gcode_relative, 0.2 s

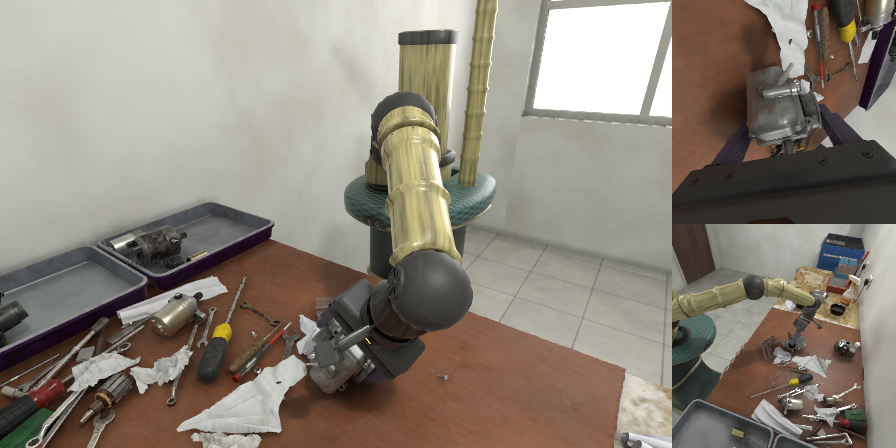R 572 234 49, -21 -60 -77, 4 -79 61, 88. Camera 924 500 437, -71 -57 -41, -61 79 -3

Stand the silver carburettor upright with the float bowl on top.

G91 G1 X0.1 Y0.6 Z0.2 A0.3 B0.1 C0.0 S70.0
